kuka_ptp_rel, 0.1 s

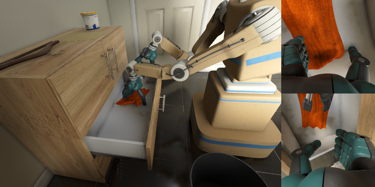R joints 45 2 106 -4 -104 21, 678 -152 490, 45 0 -89, 88 -18 44, 48, tips 0 -39 180, 43 35 184, 14 35 184, -14 35 184, -43 35 184. L joints 69 -1 42 4 -89 -12, 710 53 332, 0 0 -100, -85 53 -1, 151, tips 0 87 182, 43 -90 184, 14 -90 184, -14 -90 184, -43 -90 184. Torso joints 112. Camera 469 862 993, 19 -78 -59, -98 -18 -8

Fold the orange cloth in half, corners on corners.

R: GRIP(47.9)
L: PTP_REL {A1 -0.35, A2 -0.02, A3 0.59, A4 -0.10, A5 -0.26, A6 -0.04}
L: GRIP(150.0)
L: SET_thumb({thumb_x 0.0, thumb_y 3.3, thumb_z -1.0})
